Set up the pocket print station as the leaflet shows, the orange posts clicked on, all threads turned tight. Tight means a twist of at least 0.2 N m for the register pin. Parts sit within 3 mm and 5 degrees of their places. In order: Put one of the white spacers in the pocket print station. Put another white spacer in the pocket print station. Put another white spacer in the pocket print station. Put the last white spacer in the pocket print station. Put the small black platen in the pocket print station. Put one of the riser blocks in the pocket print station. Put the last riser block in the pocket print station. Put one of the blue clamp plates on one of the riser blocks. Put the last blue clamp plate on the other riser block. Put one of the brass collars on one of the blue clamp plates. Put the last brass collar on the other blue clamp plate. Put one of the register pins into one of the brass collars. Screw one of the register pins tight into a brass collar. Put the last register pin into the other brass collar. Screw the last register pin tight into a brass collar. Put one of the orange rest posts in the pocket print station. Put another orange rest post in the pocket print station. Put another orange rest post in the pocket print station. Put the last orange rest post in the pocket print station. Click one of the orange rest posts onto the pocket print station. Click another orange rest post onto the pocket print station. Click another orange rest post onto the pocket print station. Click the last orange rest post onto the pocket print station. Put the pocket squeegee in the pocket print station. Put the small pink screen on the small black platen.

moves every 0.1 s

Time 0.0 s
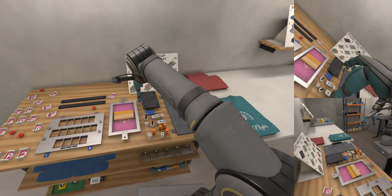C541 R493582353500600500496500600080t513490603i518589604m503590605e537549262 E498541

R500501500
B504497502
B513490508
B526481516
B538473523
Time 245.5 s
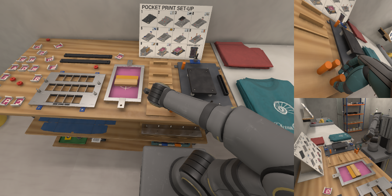C554 R531625328500600500580500560018t512524604i518555605m503555605e554547252 E503554

Rt500504500i500495500m500495500
Rt500504500i500494500m500495500
Rt500499500i500498500m500495500
Rt500503499i500497499m500499500
Rt501509497i499495498m501499499
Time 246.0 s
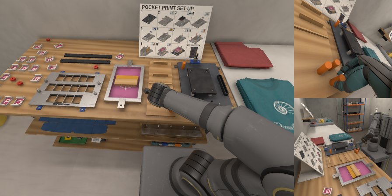C554 R531625328500600500580500560013t512524605i518551606m503550606e554547252 E503554

Rt502515495i499492497m501498498
Rt502515495
Rt501514496i500491497m500496498
Rt501509498i500494498m500497499
hold
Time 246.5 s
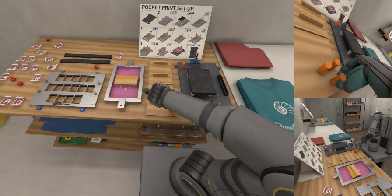C554 R531625328500600500580500560011t513527604i518550605m503551605e554547252 E503554

hold
R500485501
R501467502
R507449509
R516442518
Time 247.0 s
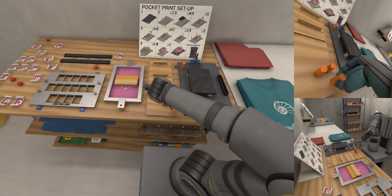C554 R531617329500600500580500560011t513527604i518550605m503551605e555548250 E503554

R531454535e501500504
R544472550t501510497i499493498
R555488562501500499500t501512496i499492497m500496498
R560497568t501513496i499491497m500495498
R562500570502500498500
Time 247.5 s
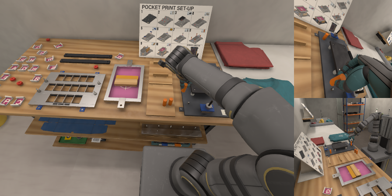C554 R546605347500600500580501560011t513527604i518550605m503551605e552547255 E503554

R563501570502500498500
R563501570
R563501570503500498500
R563501571
R563501571503500498500
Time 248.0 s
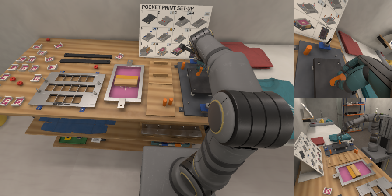C554 R569605373501600501580499560010t513527604i518550605m503551605e539548277 E503554

R562502572
R560505570502499498500
R552519560502499499500
R542534548
R527544530
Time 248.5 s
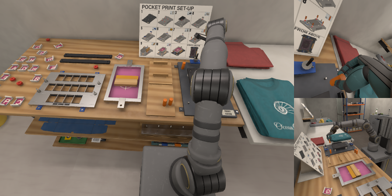C554 R590608397503600502580496560010t513527604i518550605m503551605e542562304 E503554

R515544516
R506533507
R502520502
hold
hold
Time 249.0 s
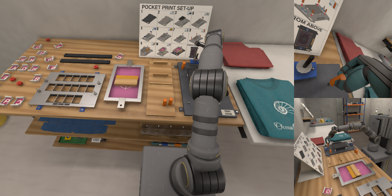C554 R594619401503600503580496560010t513527604i518550605m503551605e544567309 E503554

hold
hold
hold
R500503500
R500505500
R500507500
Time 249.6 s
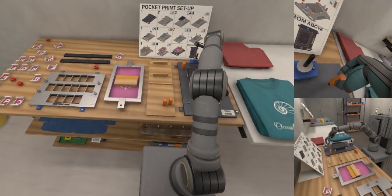C554 R594620401503600503580496560010t513527604i518550605m503551605e544567309 E503554

R500507500
R500507500
R500508500
R500508500
R500508500
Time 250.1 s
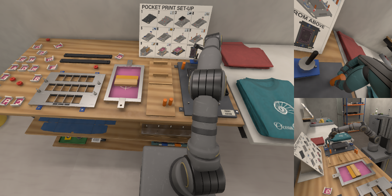C554 R594622401503600503580496560010t513527604i518550605m503551605e543567310 E503554

R500508500
R500507500
R500506500
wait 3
R500501500
hold
hold
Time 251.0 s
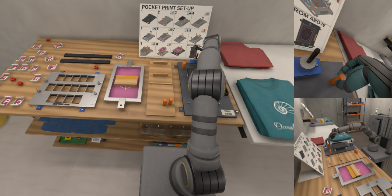C554 R594624401503600503580496560010t512527604i518550605m503551605e543568310 E503554

hold
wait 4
Rt501509498i500494498m500497499
Rt500503500i500498500m500499500
Rt500499500i500501500m500501500
Rt500499500i500502500m500502500
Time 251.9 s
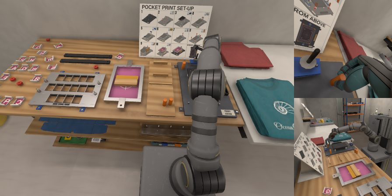C554 R594624401503600503580496560013t512526605i518551606m503552605e543567310 E503554

Rt500498500i500502500m500502500
Rt500498500i500502500m500503500
Rt500494500i500507500m500506500
Rm500506500
hold
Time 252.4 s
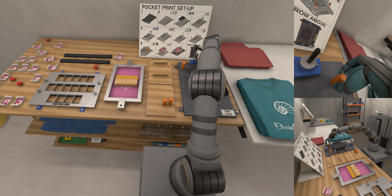C554 R594624401503600503580496560025t512520605i518558606m503558605e543568310 E503554

Rt501498500
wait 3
Rm501500500
R500498500
R500485500
R496474496500499500500
R482470482500497500500
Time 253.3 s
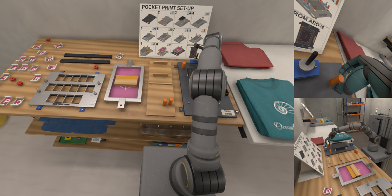C554 R593621401503600503580496560027t513519605i518559606m504559605e543567309 E503554

R465475465500494501500
R451485451499490501500
R443493443499488501500
R440499439498486501500
R438502438498484501500
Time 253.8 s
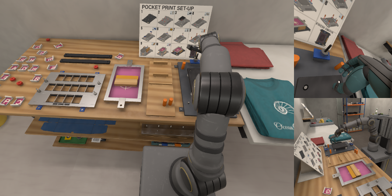C554 R577613385502600504572496569027t513519605i518559606m504559605e538552289 E503554

R438503438497483501500
R438503438497482501500
R438503438498482501500
R438502438498483501500
R438502438498484501500
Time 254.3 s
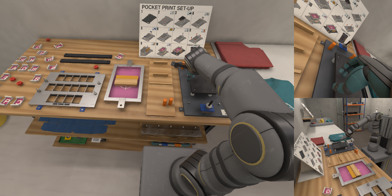C554 R553614361500600502555498584027t513519605i518559606m504559605e548546262 E503554

R439502439498485501500
R443503442498487500500
R450506449499490500500
R464515464499494500500
R479523478
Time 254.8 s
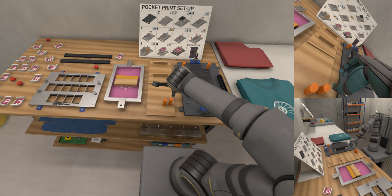C554 R533615341500600501541499591027t513519605i518559606m504559605e557549247 E503554

R490521490499498501500
hold
hold
hold
hold
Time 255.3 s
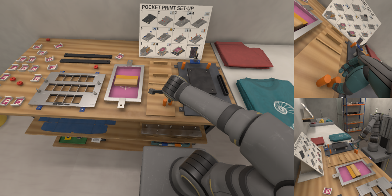C554 R530620338499600500539500592027t513519605i518559606m504559605e557549247 E503554

R500503500
R501510500500500499500
R501518500
R501518500
hold
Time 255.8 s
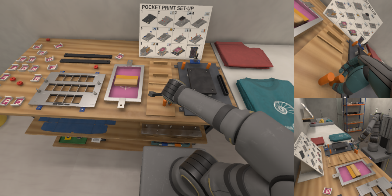C554 R530624338500600500539500592027t513519605i518559606m504559605e556548248 E503554

hold
hold
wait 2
Rt500506500i499493500m500495500
hold
Ri500493500m500495500
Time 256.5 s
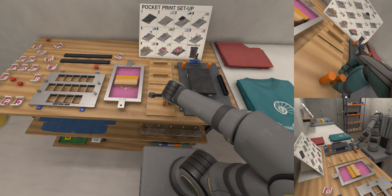C554 R530625338500600500539500592020t513523605i518555606m504556605e555548248 E503554

Rt500505500i500493500m500495500
Rt500505500i500493500m500495500
Rt500501500i500496500m500495500
Rt500502500i500497499m500499500
Rt500508498i500493498m500499499
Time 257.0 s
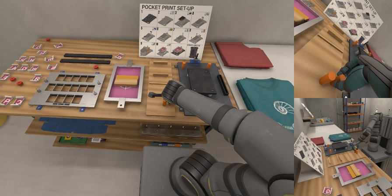C554 R530625338500600500539500592013t513524605i518550606m504551606e555548248 E503554

Rt501514496i499491497m500498498
Rt502517495i499489496m500496498
Rm500495498
Ri499488496m500494498
Rt502515495
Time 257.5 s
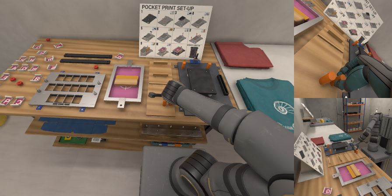C554 R530625338500600500539500592010t512527605i518548606m504551605e555548248 E503554

Ri499489496m500495498
hold
hold
R500500500t501508498i500494498m500498499
R500498500t500500501i500500501m501500500
R500494500t500499500i500501500m500501500
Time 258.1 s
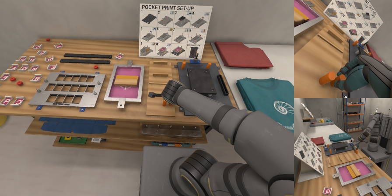C554 R530625338500600500539500592013t512525606i518550607m504551605e555548248 E503554

R500490501t500499500i500501500m500502500
R500486501t500498499i500502499m500502500
R501484500t500498499i500505499m500503500
R501485500t501494499i500517499m500508500
R501488500i500513497m500506500
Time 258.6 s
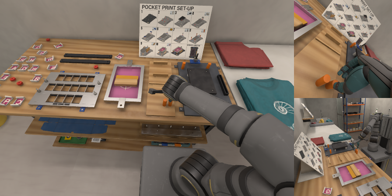C554 R530619338500600500539500592024t512520605i518557607m503557605e557549246 E503554

Rt501497500i500508498
R500497500i500501499
Rt500501500i500499500
hold
hold
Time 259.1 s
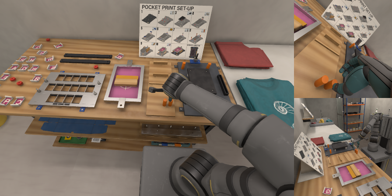C554 R530617338500600500539500592028t513519604i518560605m503559605e557549246 E503554

hold
hold
hold
R491501499500497500500
R482502498500495500500
R477506498500493500500
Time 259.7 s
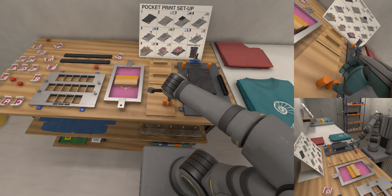C554 R529617338500600500538500592028t513519604i518560605m503559605e557549246 E503554

R479509498500493500500
R486509499
hold
hold
R499502500
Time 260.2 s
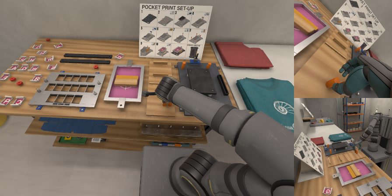C554 R523620337500600500531500595028t513519604i518560605m503559605e556548248 E503554

hold
hold
R501511499e501500504
R501520499
R501520499
R501514499500499501500
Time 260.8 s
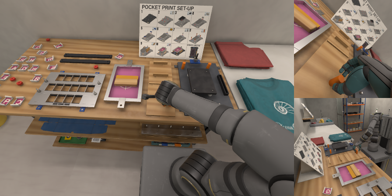C554 R523624337500600500531500595028t513519604i518560605m503559605e556548249 E503554

hold
hold
R500501501500500500500
R500501501
hold
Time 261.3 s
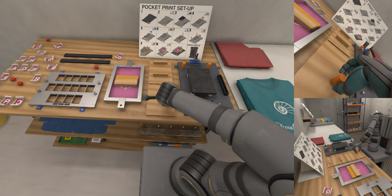C554 R523625337500600500531500595028t513519604i518560605m503559605e556548249 E503554

Rt500503500i500499500m500497500
Rt500505500i500496500m500495500
Rt500505500m500495500
Rt500505500i500496501m500494500
Rt500504500i500496500m500494500
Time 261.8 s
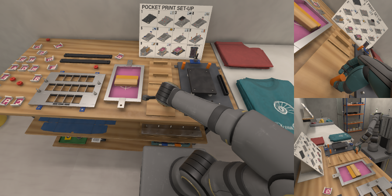C554 R523625337500600500531500595017t513525604i518556606m504553606e555548249 E503554

Rt500504500i500495500m500494500
Rt500502500i500494500
Rt500499500i500495500m500500499
Ri500495500
Rt500504499i500498499m500497499
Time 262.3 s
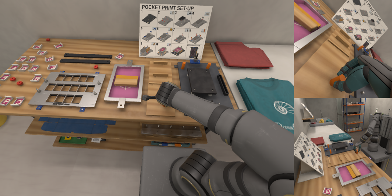C554 R523625337500600500531500595014t513524605i518550606m503551605e556548249 E503554

Rt501510498i500497499m500495499
Rt501511497i500497498
Rt501511497i500495498
Rt500511497m500495498
Ri499494498
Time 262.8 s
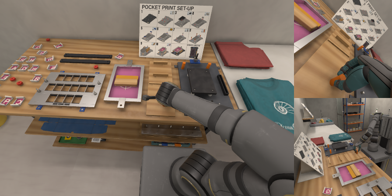C554 R523625337500600500531500595011t513526604i518550605m503550606e555548249 E503554

hold
hold
R500487500
R501471500
R503450500
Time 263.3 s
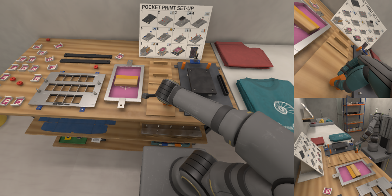C554 R523620337500600500531500595011t513526605i518550605m503550606e557548248 E503554

R510439500
R529446500500499500500e523512481
R551462500500498500500e526516477
R570481499500497499500t500512496i500494498m501494497e528519473
R580492499500497499500t500513496i500493498m501493497e526521472
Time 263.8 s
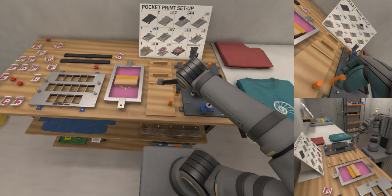C554 R538603337500600500529500596010t513527604i518550605m503550606e565553241 E503554

R583499499500497499500t500514496i500492498e523521474
R585501499501497499500e521521478
R585502499501497499500e520520482
R585502500501496499500i499493497e519518487
R584504500e519517492
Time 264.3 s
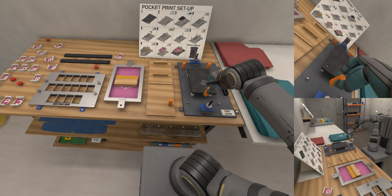C554 R570603337500600502524499597010t513527605i518549605m503550606e574561232 E503554

R581509500500497498500e519515496
R564524499
R543539499
R523546500500499499500
R510543500
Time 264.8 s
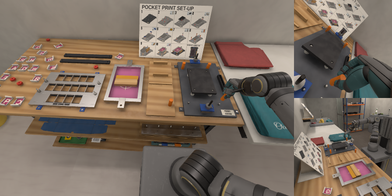C554 R590614336501600501522498598010t513527605i518549605m503550606e579565231 E503554

R503530500
Rt500512496i499495498
Rt500510497i499496499m501494497
hold
hold
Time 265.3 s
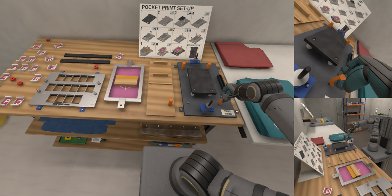C554 R590619336501600502522498598011t513526605i518550605m504550606e579565232 E503554

hold
R500502501
R501502501499500499500
R501503502
R501504501
R500506501e501501501
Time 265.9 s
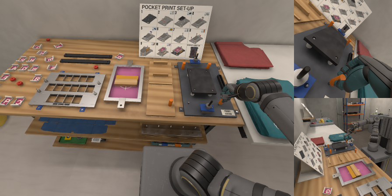C554 R590620336502600501522499598011t513526605i518550605m504550606e578564233 E503554

R500507501e501501500
R500508501e501501500
R500508500e501500501
R500508500e500499501
R499508500e500499501
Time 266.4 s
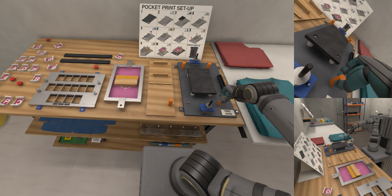C554 R590622336502600501522499598011t513526605i518550605m504550606e579564233 E503554

R500508500e500499501
R500508501e500499501
R500507501e500499501
Re500499501
hold
R500501500t500513496i500494498m500493497
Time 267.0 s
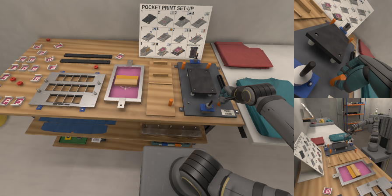C554 R590624337502600501522499598010t513526605i518549605m504550605e579564233 E503554

hold
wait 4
Rt500508498i500497499m500495498
Rt500501500i500499500m500499500
Rt500499500i500501500m500501500
Rt500499500i500502500m500502500
